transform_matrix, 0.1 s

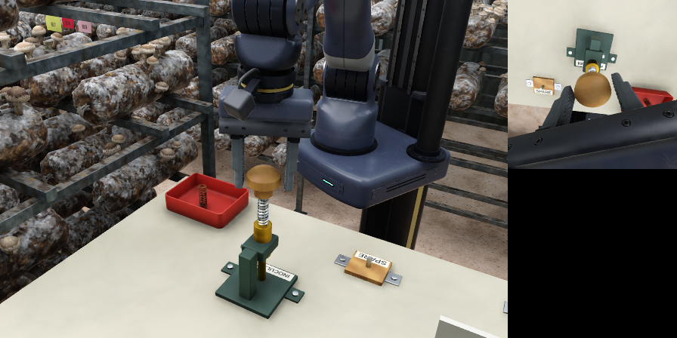R 500 317 183, 0 -1 -100, 80 -60 1, 55. Camera 790 758 492, -46 -74 -49, -85 52 1
matrix: 0.595 0.803 0.003 0.500 0.803 -0.595 -0.009 0.317 -0.005 0.008 -1.000 0.183; gripper: 0.055

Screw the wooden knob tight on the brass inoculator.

matrix: 0.192 0.981 0.006 0.500 0.981 -0.192 -0.008 0.317 -0.006 0.007 -1.000 0.183; gripper: 0.060
